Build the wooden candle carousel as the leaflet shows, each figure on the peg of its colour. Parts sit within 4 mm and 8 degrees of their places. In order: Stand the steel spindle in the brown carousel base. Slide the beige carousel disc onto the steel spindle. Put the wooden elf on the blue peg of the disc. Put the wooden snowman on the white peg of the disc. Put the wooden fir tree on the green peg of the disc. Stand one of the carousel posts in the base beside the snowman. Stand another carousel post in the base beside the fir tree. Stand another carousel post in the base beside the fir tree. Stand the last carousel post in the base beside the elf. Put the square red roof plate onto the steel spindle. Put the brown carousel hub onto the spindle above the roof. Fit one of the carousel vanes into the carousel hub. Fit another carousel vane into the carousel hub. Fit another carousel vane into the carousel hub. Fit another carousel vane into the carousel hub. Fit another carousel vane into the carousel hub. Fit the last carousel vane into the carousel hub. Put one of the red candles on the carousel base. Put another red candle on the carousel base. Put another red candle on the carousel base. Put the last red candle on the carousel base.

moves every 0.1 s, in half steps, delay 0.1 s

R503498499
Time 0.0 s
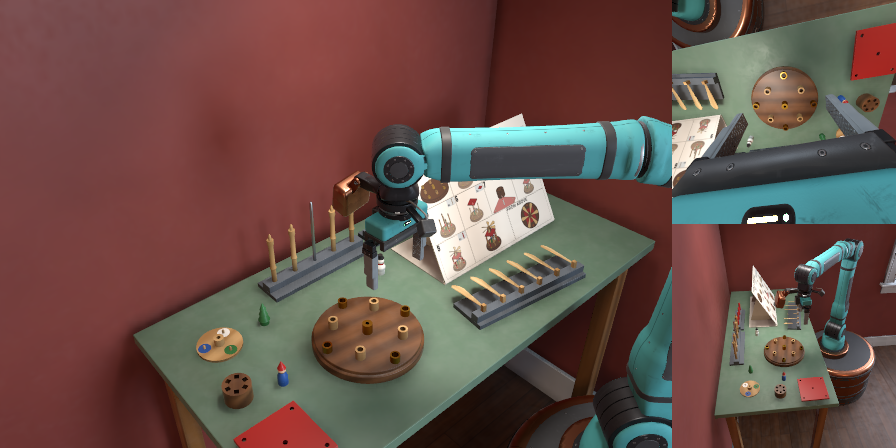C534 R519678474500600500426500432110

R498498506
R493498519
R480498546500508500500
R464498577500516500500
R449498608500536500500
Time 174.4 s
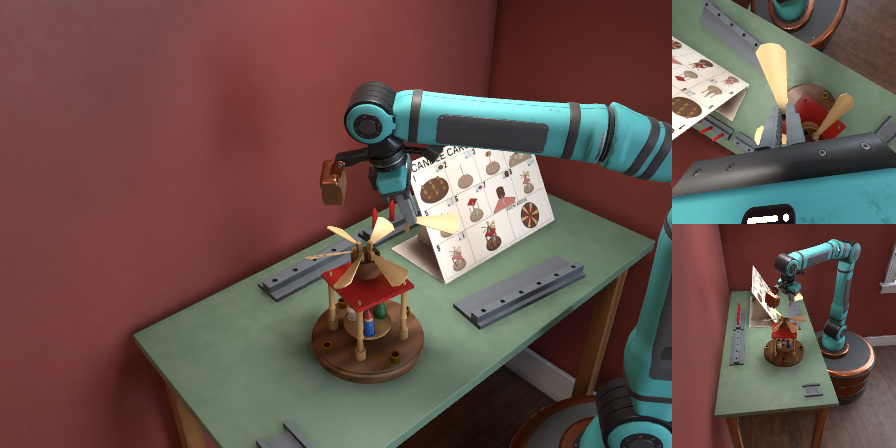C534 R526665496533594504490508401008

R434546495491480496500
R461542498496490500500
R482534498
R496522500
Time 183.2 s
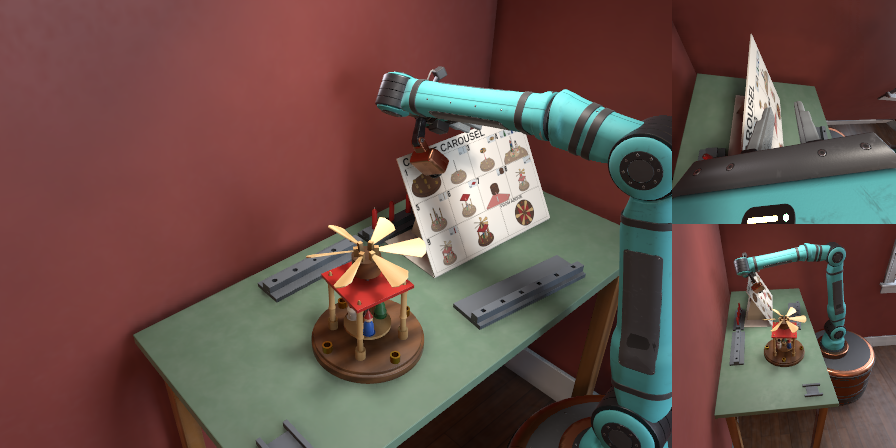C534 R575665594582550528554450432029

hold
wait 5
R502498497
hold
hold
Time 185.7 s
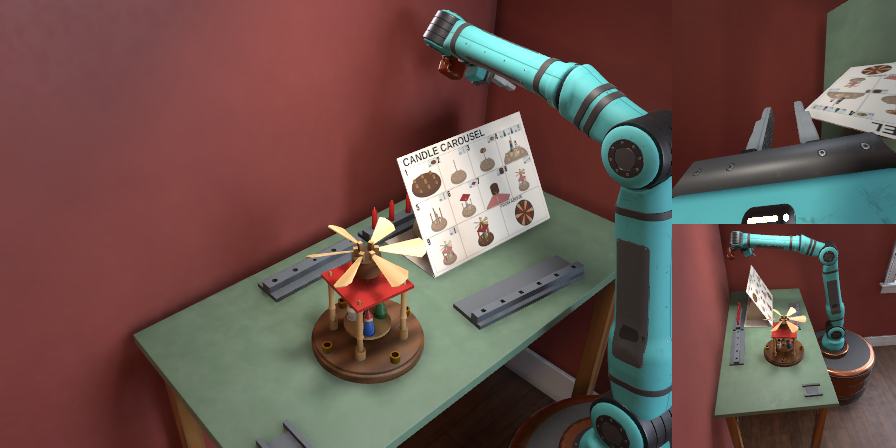C534 R602649622579559516456573447029

R407562485596584524500
R406558465597586522500
R405556448594584520500
R405554441590582520500
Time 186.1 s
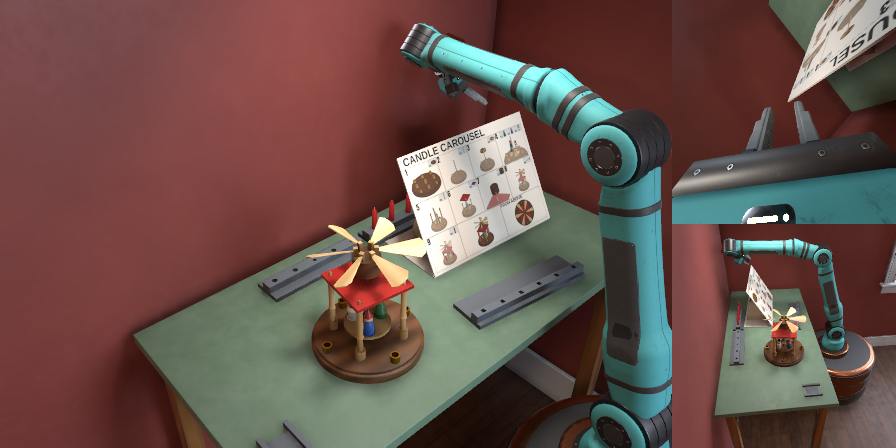C534 R588659621577562512437576514029

R407554438576570516500
R413552439559556512500
R434548450538538508500
R456542462521522504500
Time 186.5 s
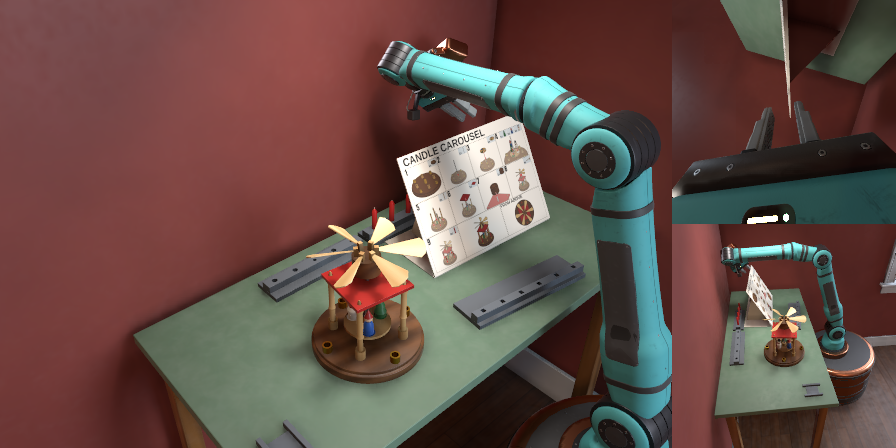C534 R574668612576564510446555564029

R484532477
R503524488
hold
hold
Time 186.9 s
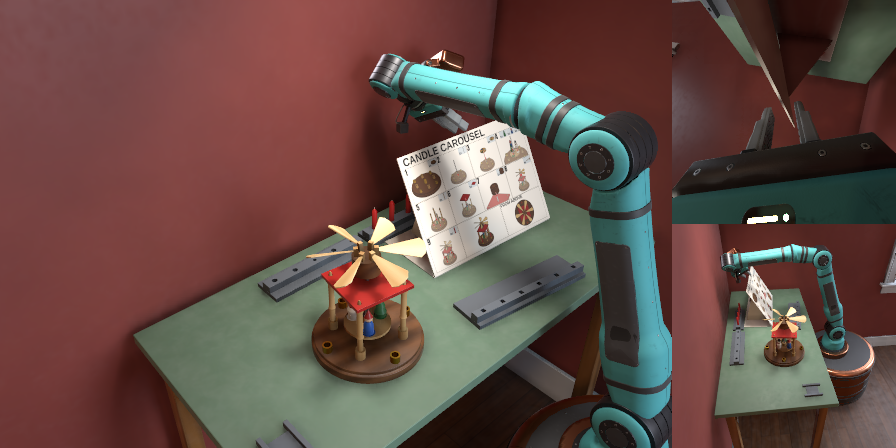C534 R570673608576564509450550571029

hold
R503500499
hold
hold
R510504499
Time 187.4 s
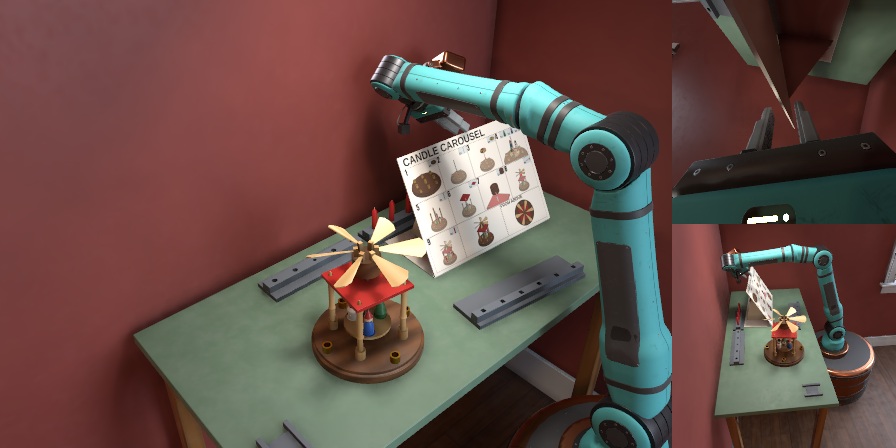C534 R571674608576564508450550571029

R517510499
R528518501
R532524502
R529522502
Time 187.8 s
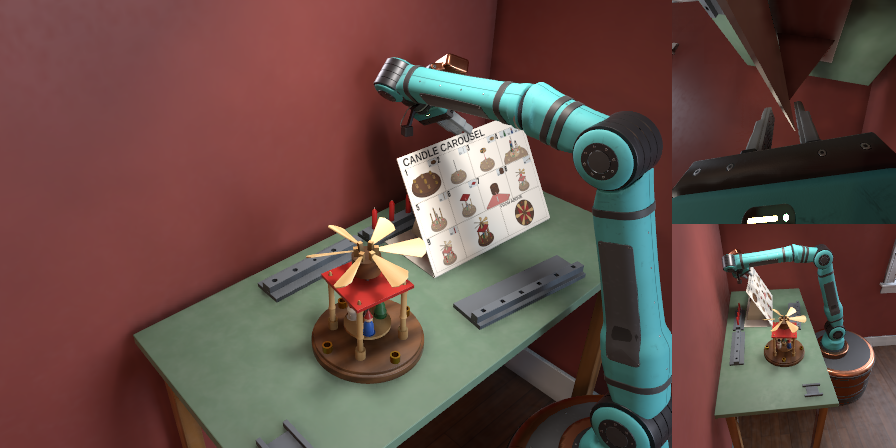C534 R573676608576564508450550571029

R523518501
hold
R508502498
hold
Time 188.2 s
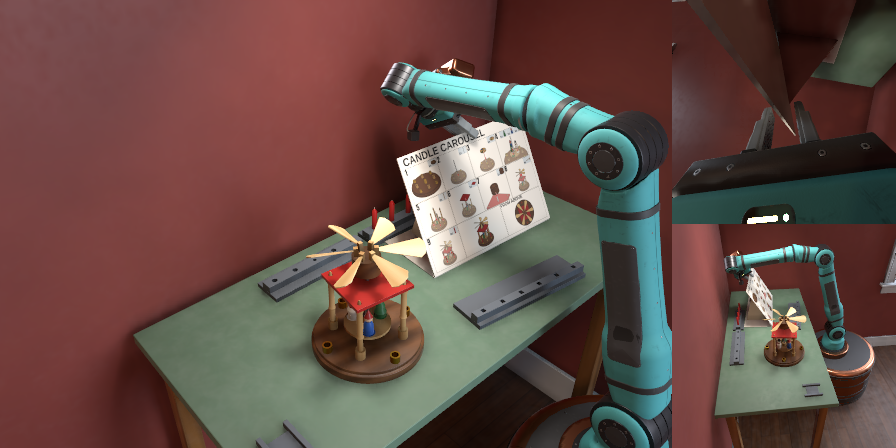C534 R577679609576564508450550571029

hold
R501498498500500500471
hold
hold
hold
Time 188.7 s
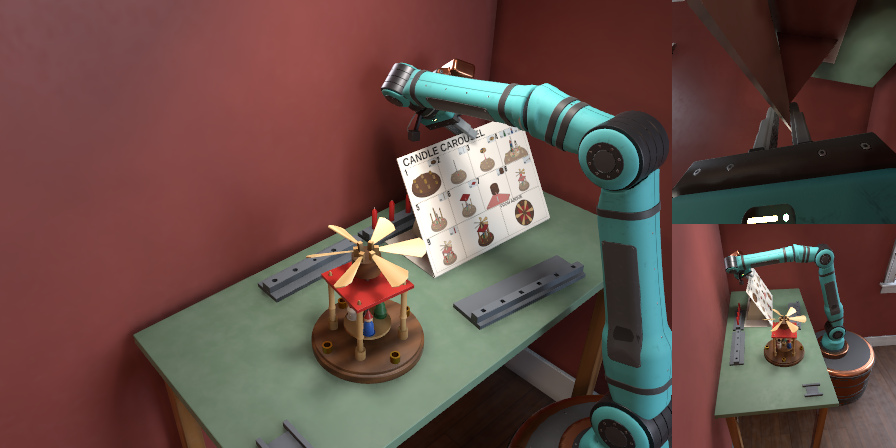C534 R577679609576564508450550571006

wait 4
R503492495
R508488491499498502500
R516488482499492502500
R523490472500486500500
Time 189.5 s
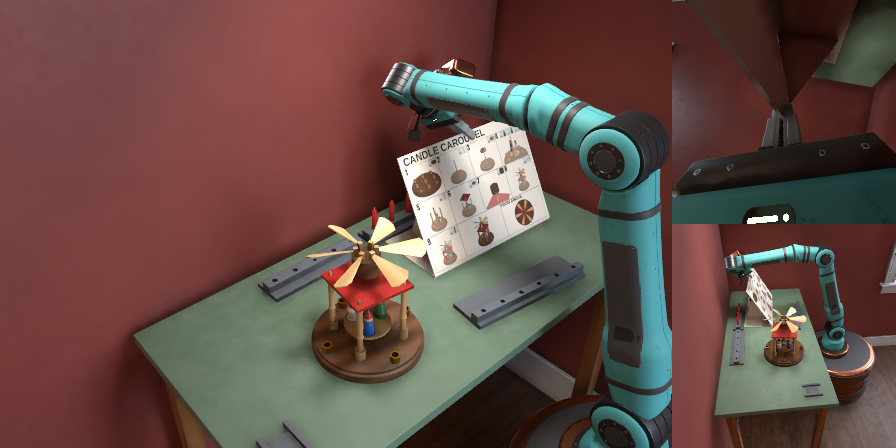C534 R577678608576565509449550571002

R527494465500482500500
R528494464500482500500
R527496465499482502500
R525498469498484499500
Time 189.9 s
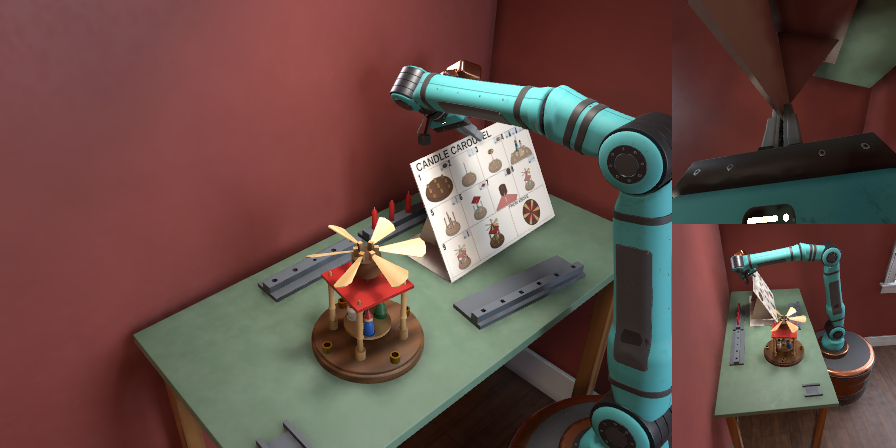C534 R582678604575565516443549566002

R518502476498488499500
R510504485
R504504493
hold
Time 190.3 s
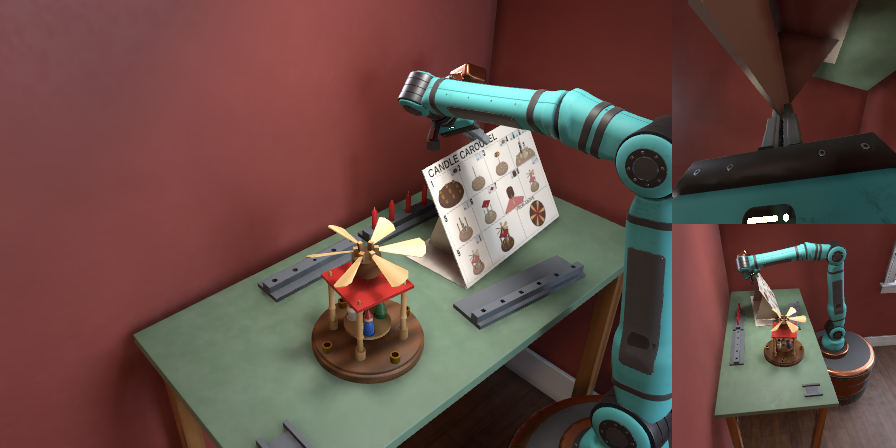C534 R584678600573565521439550562002

hold
hold
R501500498499500502527
hold
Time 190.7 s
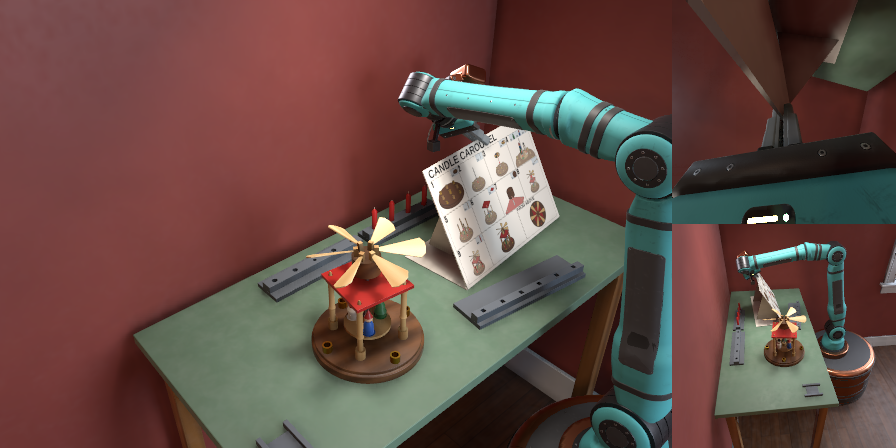C534 R584679600574564521439550562004

hold
R501498498
R499496497
R492488495
R478476490
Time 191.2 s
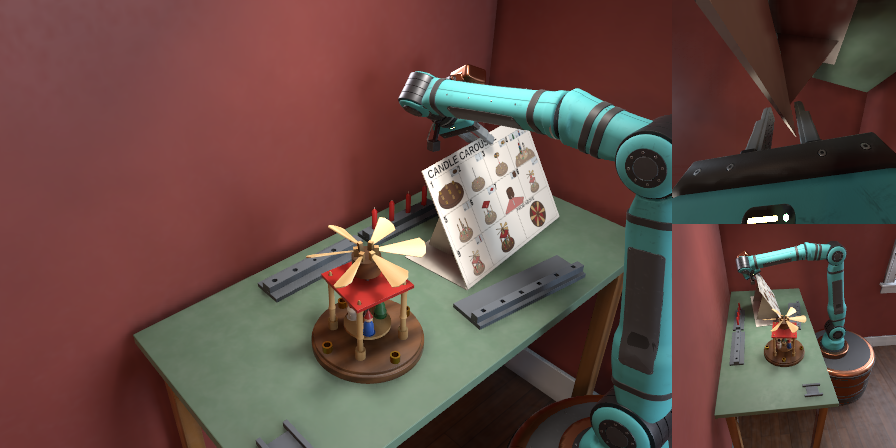C534 R584679600573565520439550561029

R458456487
R438436481496494500500
R414420471483478496500
R394414458467456495500
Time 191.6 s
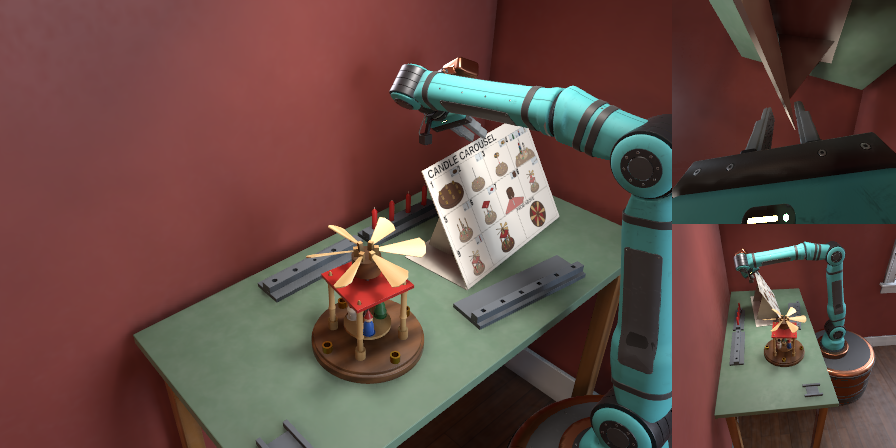C534 R577672598573565521438550560029

R380426446449432491500
R375448439435412486500
R376478434427398481500
R378504431425390476500
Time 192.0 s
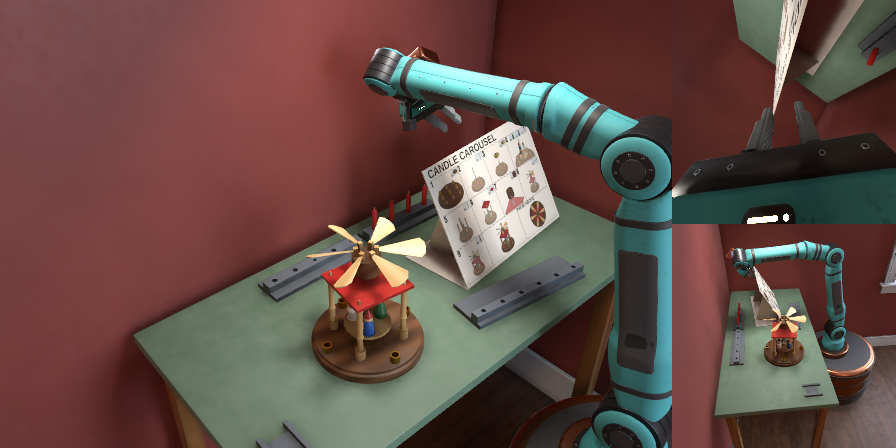C534 R559661591568568528427565520029

R383526431427386472500
R385542435432384468500
R389558440436384463500
R393574445441382459500
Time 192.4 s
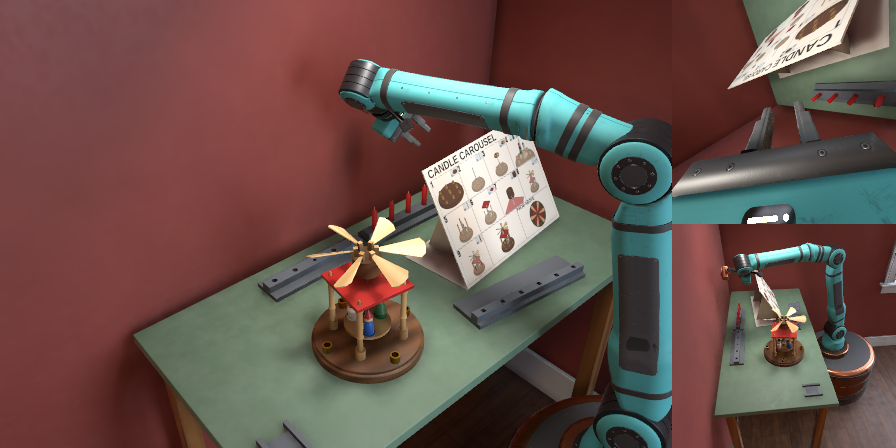C534 R540665580558571540447570452029

R399588454444382454500
R408598462448382452500
R417608477451382447500
R427618491456384443503
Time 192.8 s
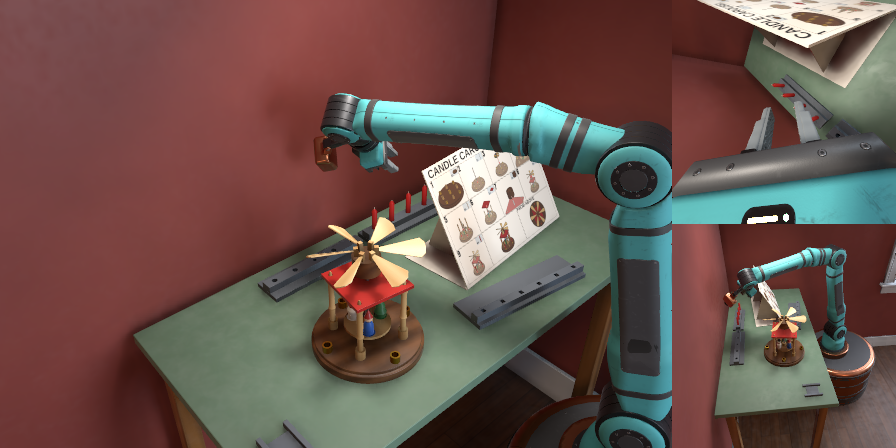C534 R524678573547572552508555417029

R441626510462384437500
R453630525466388435500
R467632540473398439500
R476630551478414445500
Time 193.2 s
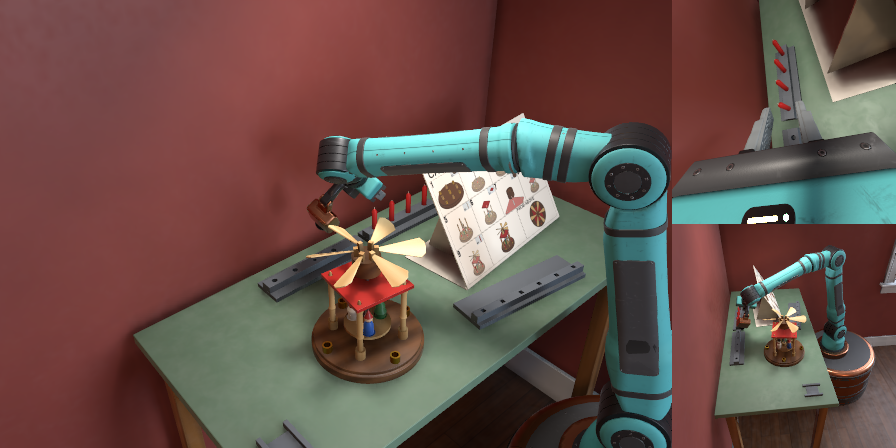C534 R514698574535570562571523434032

R494614558487438461500
R505590558492462476500
R515562548
R513538535498492496500
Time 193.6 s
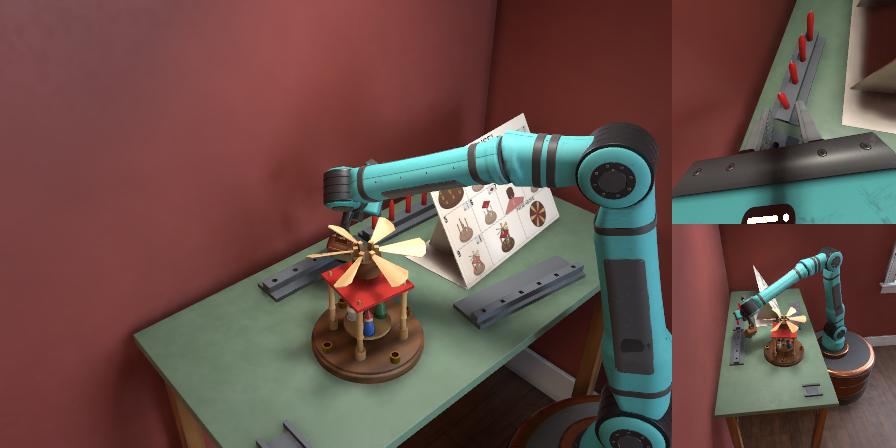C534 R512716583528568568592501461032

R510520518
R506506509
hold
hold
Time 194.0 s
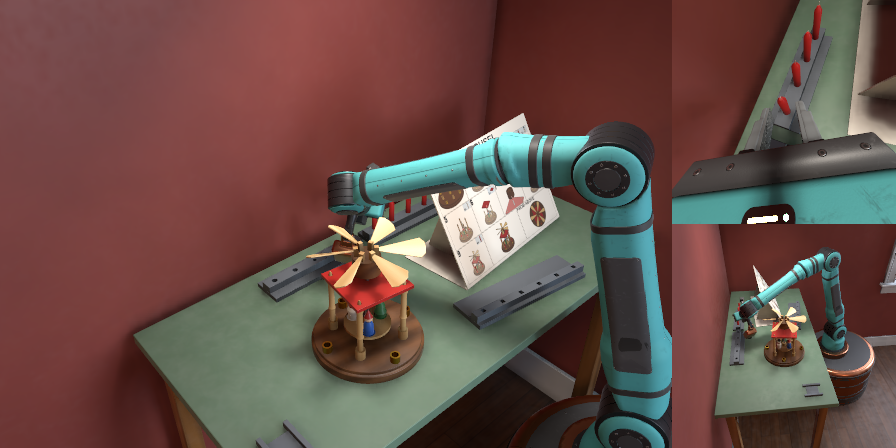C534 R513720587527568568593500463032

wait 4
R503496499
hold
hold
R505502508
R505508515
R509518523
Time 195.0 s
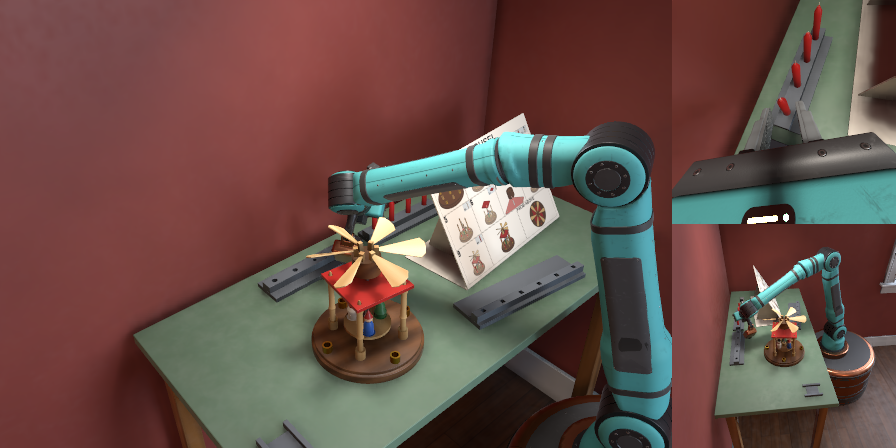C534 R514720587527568568593500463032

R511522526
R513520525
R510514518
R506508509
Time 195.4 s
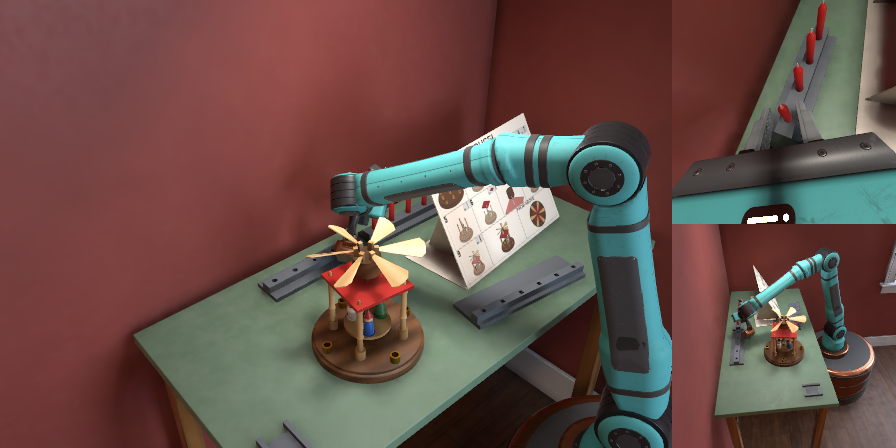C534 R515723591528568568593500463032

hold
hold
hold
R502498501500500500477
hold
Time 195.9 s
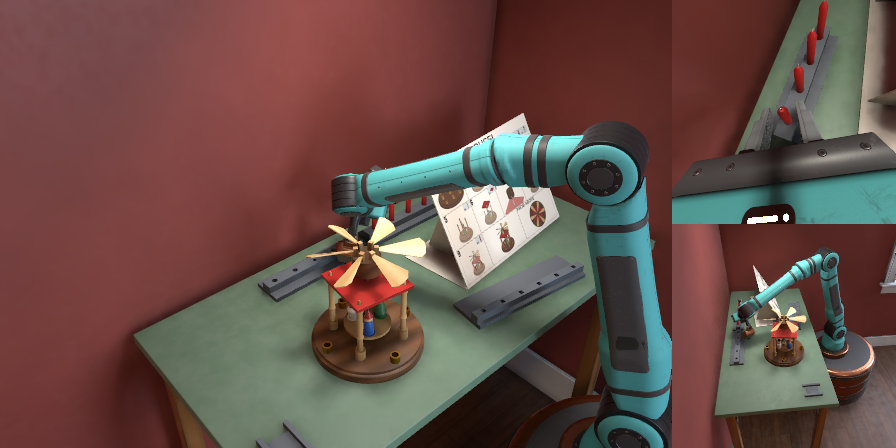C534 R515724592527568568593500463032

hold
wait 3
R503484499
R503468499
R503442499499502502500
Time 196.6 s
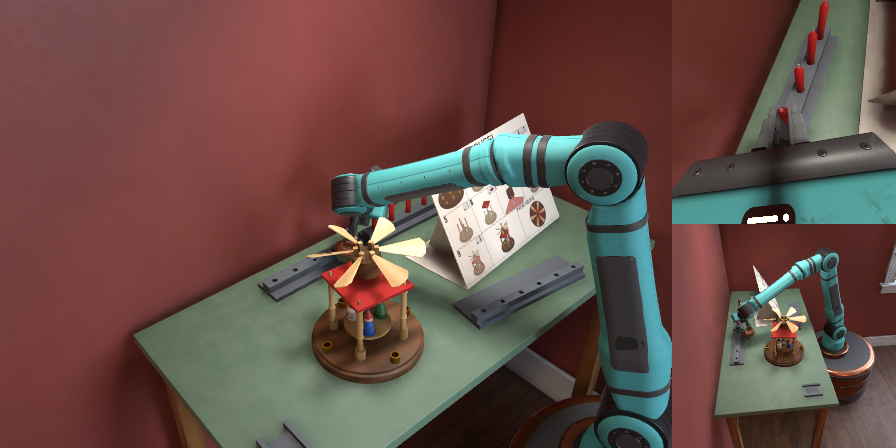C534 R515724592528568568593500463013

R501420498498504506500
R500390493494518517500
R498370484488532530500
R490366467480554542500
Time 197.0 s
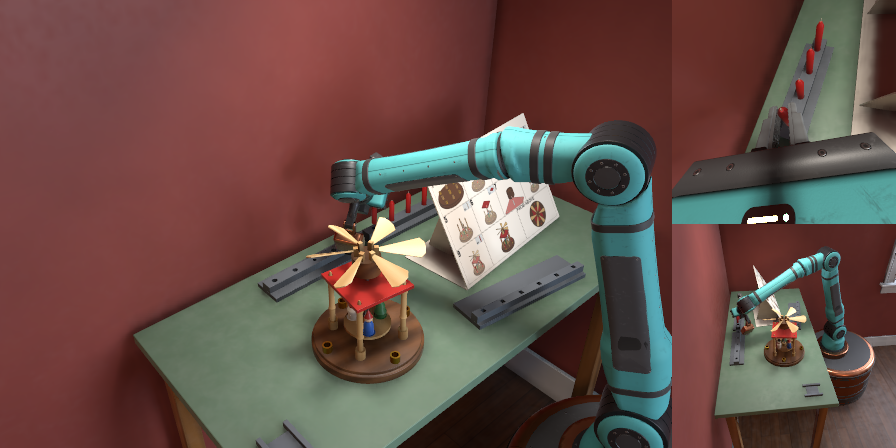C534 R515714592527569567592502460013

R482378450475570550500
R471396431471584553500
R464410415467590550500
R460426400467596543500
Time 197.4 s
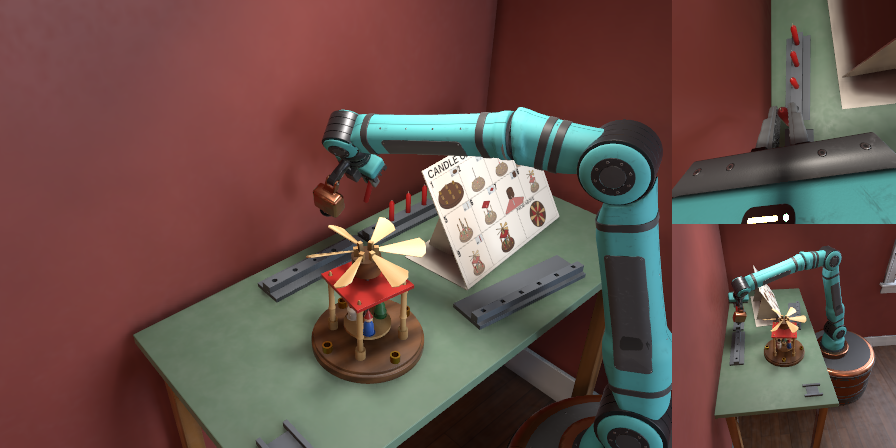C534 R513694585527583548571516432013

R460440388464600537500
R459456379465602528500
R461468372464604519500
R463482369462604511500
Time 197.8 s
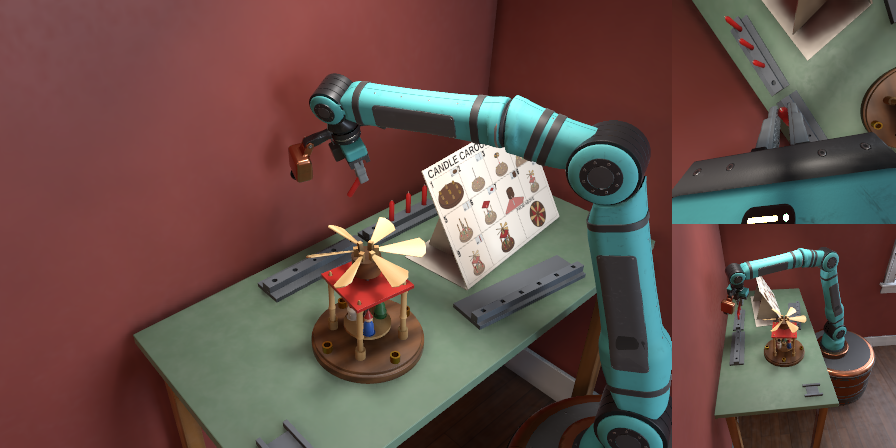C534 R506684569524595518523512404013

R464494367460606503500
R467506367461606494500
R469518368459604486500
R471534372459602476500
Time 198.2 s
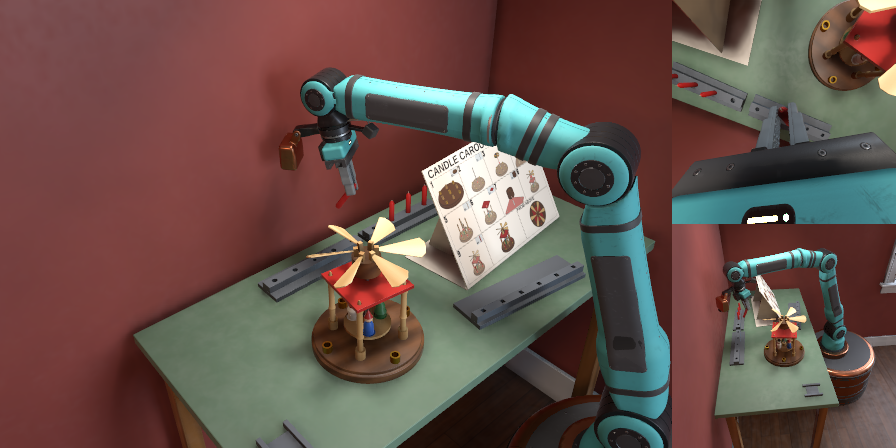C534 R500682549521597485467493406013

R477548378457600470500
R482566388457596460500
R486580396457592456500
R490596408458580454500
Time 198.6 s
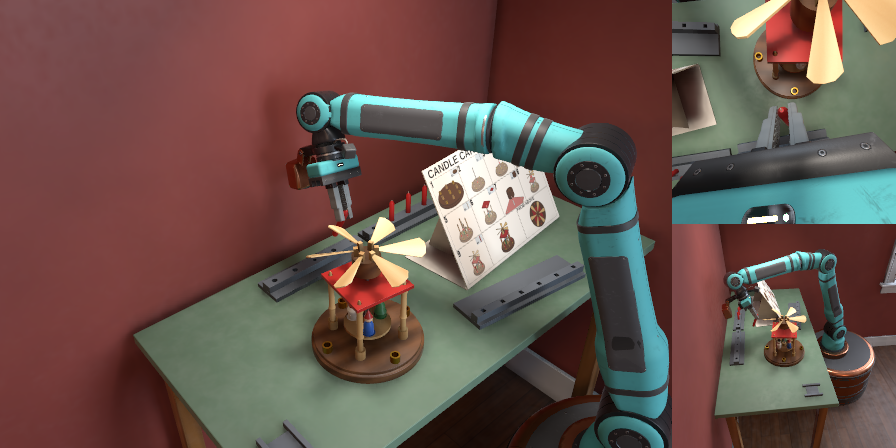C534 R496689529517587454422484439013

R493606419464568456500
R496604440474546467500
R498596463484530477500
R502574482
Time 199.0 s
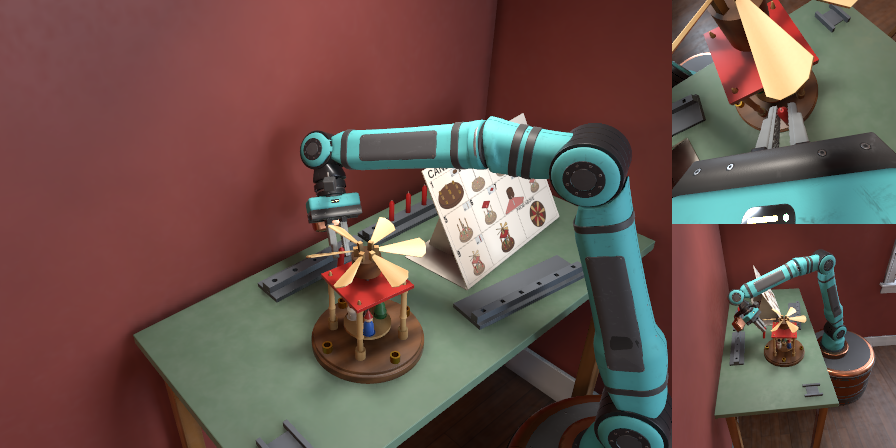C534 R494704516513571431403496477013

R504550493
R504528498
hold
hold
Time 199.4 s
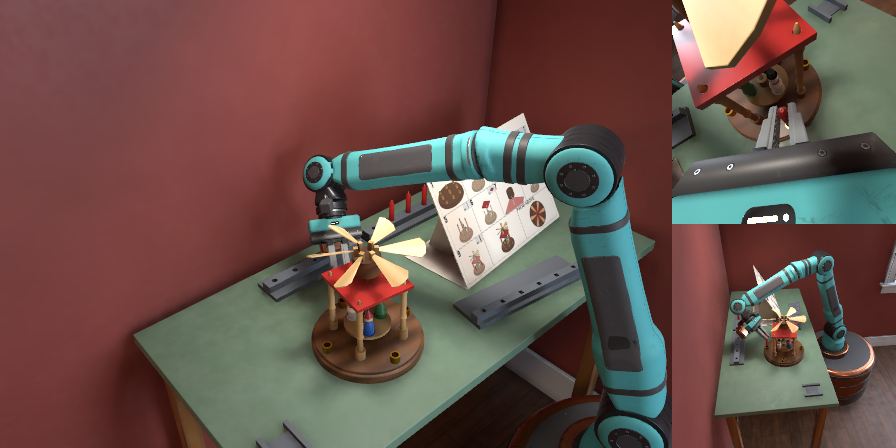C534 R494714514512568428401500483013

hold
hold
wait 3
R504502500
R504510500
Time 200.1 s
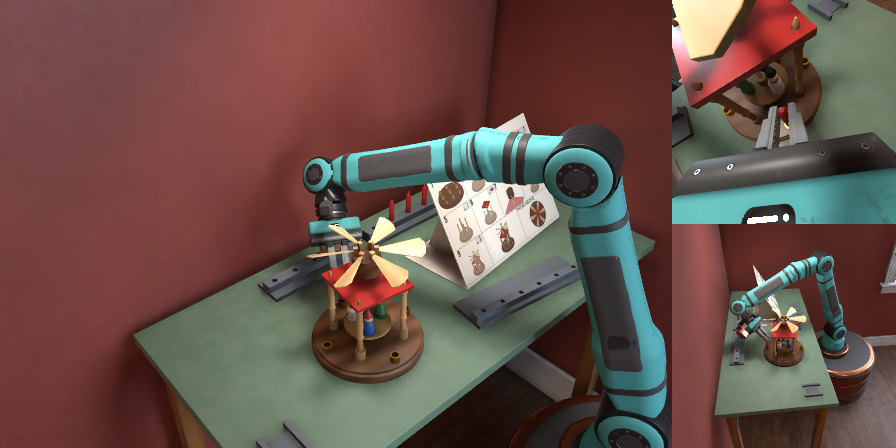C534 R493715514512568428401500483013

R504518500
R503524499
R503526499
R503524499
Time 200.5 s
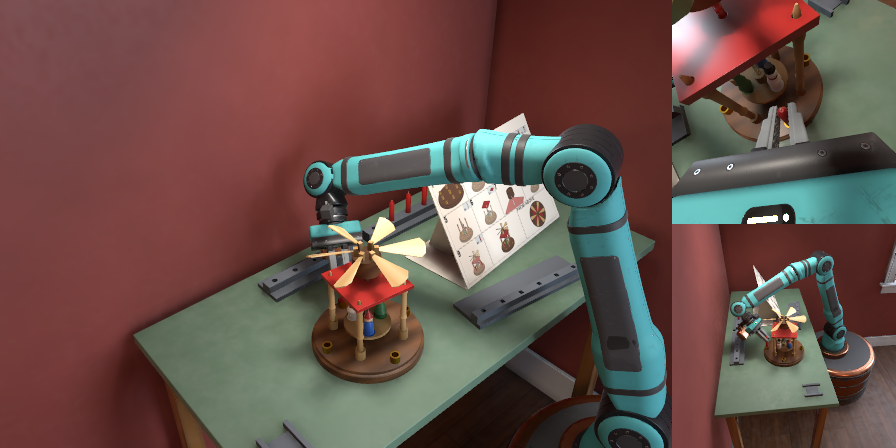C534 R494718514512568428401500483013

R503516499
hold
hold
R503500499500500500513
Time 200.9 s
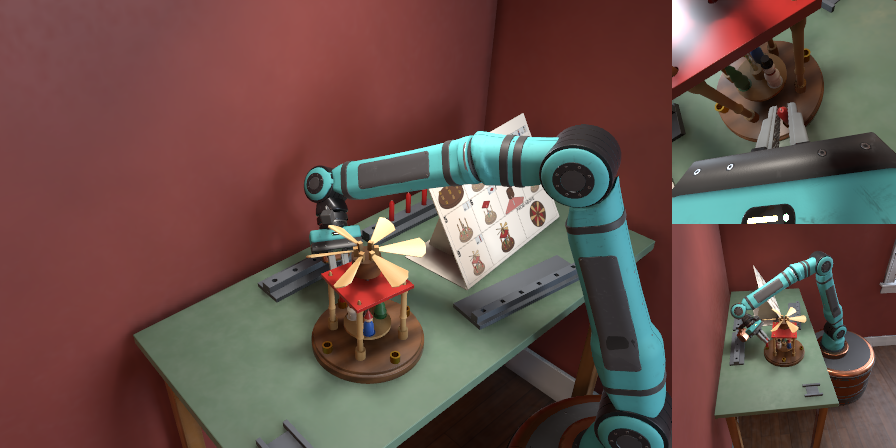C534 R494721514512568428401500483013

hold
hold
hold
R503496502
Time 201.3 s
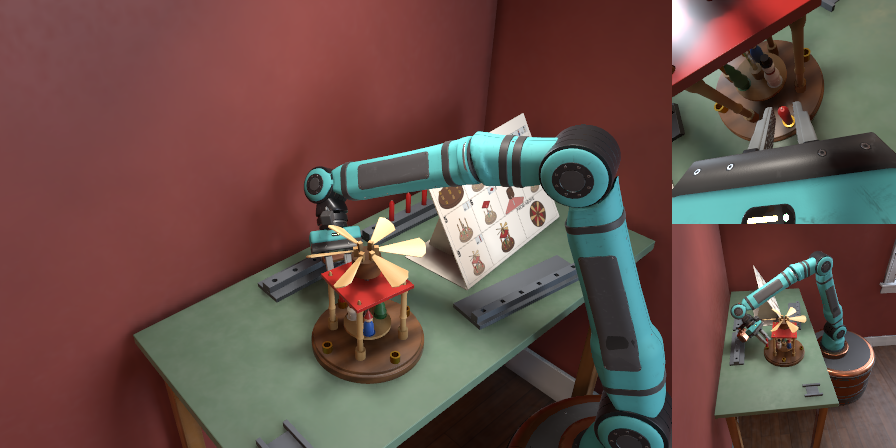C534 R494721514512568428401500483026

R501488510
R499478521
R499462535
R501450550502498501500
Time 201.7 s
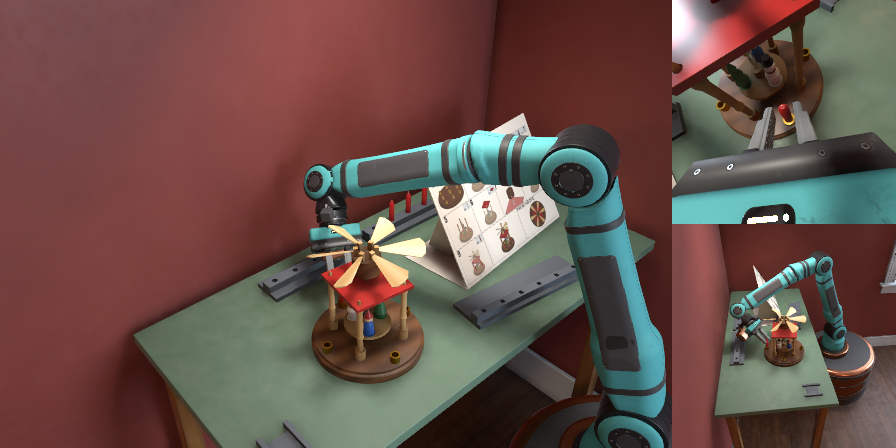C534 R493719515512568428401500483026

R518448569506490506500
R538450584511480512500
R561454604518460524500
R575456615526440533500
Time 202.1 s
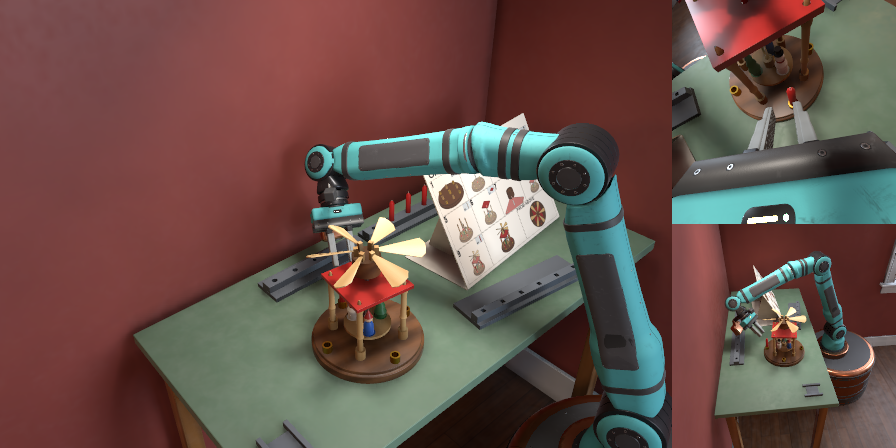C534 R496712526514571431403497477026

R583458625531422537500
R585460626534412536503
R586464629533406531500
R583468630530400524500
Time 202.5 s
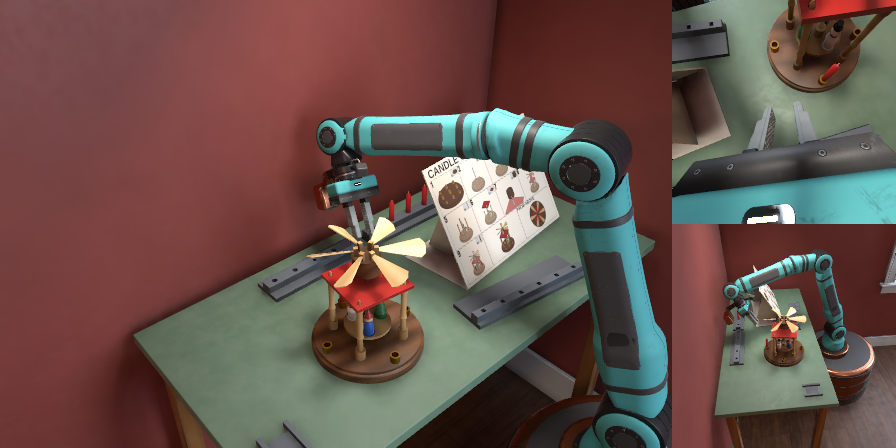C534 R508706545522584451421486440029

R581474633528398516500
R578480636525396509500
R574490640523396501500
R568502642520394494503
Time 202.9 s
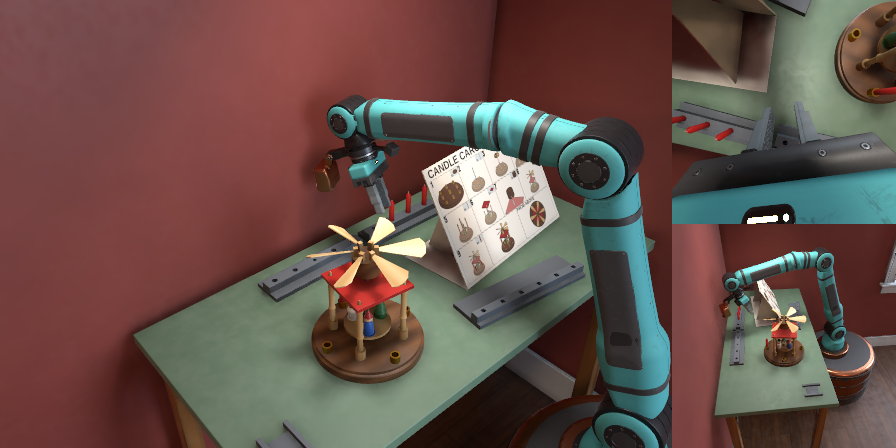C534 R521702566533592479465492407029

R558520642517394485500
R548536643514398478500
R538550636511410476500
R530556627508428477500
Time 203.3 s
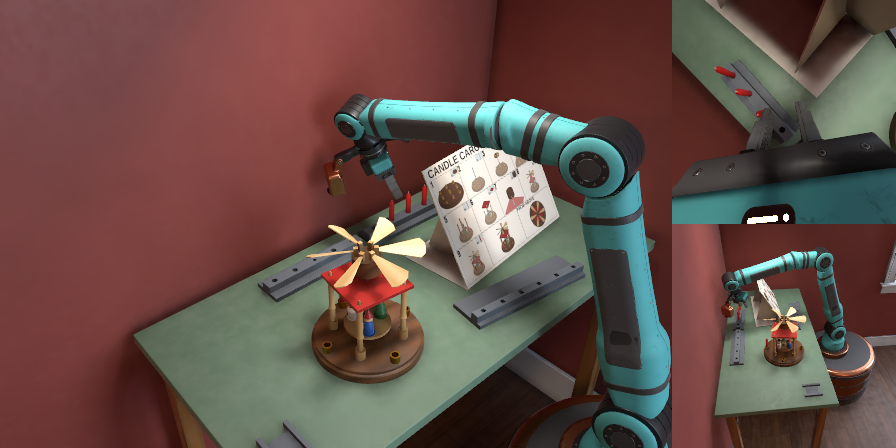C534 R529705588543590509520500402032

R525558604506450483500
R522552581505470489500
R520542551
R518532528502494497500
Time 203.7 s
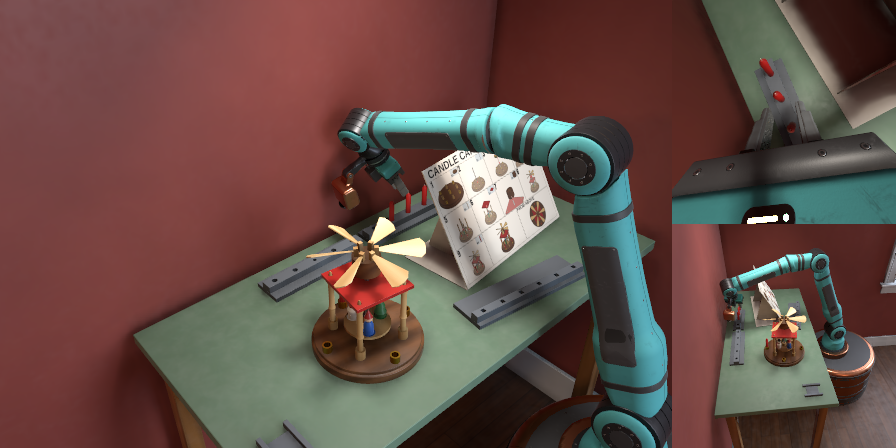C534 R533714605546585524545500411032

R511518512
hold
hold
hold
